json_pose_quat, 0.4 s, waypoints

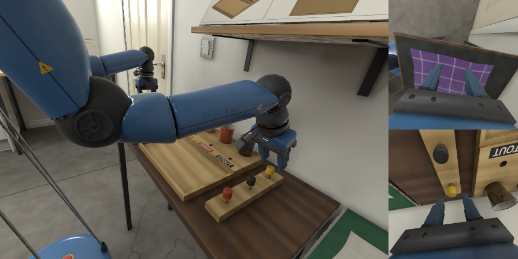R 644 -312 79, 45 0 -89, 0 100 0, 44. L 540 333 66, 0 0 -100, 100 0 0, 56. Base. Camera 196 -521 359, 55 72 -43, 81 -58 8
{"right": {"position": [0.644, -0.312, 0.079], "rotation": [0.233, 0.000, 0.973, 0.001], "gripper": 0.044}, "left": {"position": [0.540, 0.333, 0.066], "rotation": [0.002, -0.707, -0.707, 0.001], "gripper": 0.056}, "base": [0.000, 0.000, 0.000]}

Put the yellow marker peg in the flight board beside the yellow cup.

{"right": {"position": [0.645, -0.312, 0.046], "rotation": [0.232, 0.000, 0.973, 0.001]}}
